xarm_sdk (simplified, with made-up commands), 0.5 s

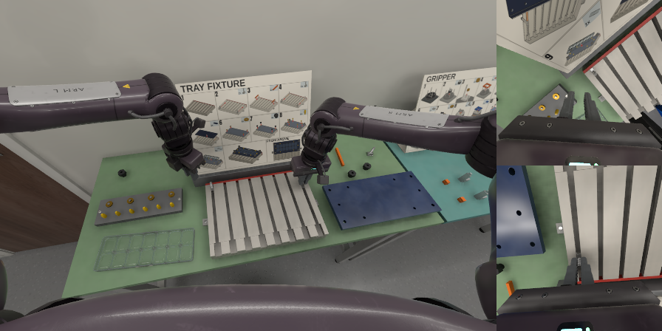R 501 -192 63, 0 0 -100, -18 98 0, 6. L 481 177 136, 0 0 -100, -57 -82 0, 18. Base. Head 0 54. Camera 130 -1 670, 58 0 -81, 0 -100 0
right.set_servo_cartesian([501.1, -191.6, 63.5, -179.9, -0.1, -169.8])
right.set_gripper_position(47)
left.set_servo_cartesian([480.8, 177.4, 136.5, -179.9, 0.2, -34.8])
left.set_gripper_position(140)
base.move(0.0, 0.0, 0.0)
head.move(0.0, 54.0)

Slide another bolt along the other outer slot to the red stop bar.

right.set_servo_cartesian([548.2, -182.0, 64.1, -180.0, 0.2, -169.8])
right.set_gripper_position(0)
left.set_servo_cartesian([480.7, 177.6, 136.4, -179.9, 0.2, -34.8])
base.move(0.1, -0.1, 0.0)
